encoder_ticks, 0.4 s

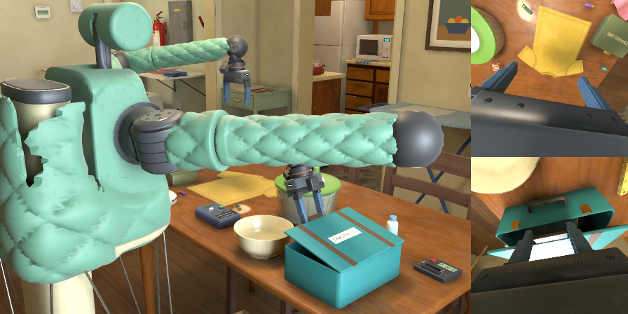R joints 102 62 -117 137 -103 96 -13, 519 -327 148, -1 -38 -93, 100 -3 0, 60. L joints 104 53 -90 108 101 -98 56, 733 265 389, 0 0 -100, 0 100 0, 110. Torso joints 648. Base. Camera -498 -1190 720, 62 73 -28, 76 -64 -1
3214,2750,715,3608,871,3142,1901,60,3233,2651,1026,3275,3201,932,2681,110,648,0,0,2048

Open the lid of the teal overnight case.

3261,2829,749,3618,935,3103,1828,57,3232,2651,1026,3275,3200,933,2681,110,649,0,0,2048
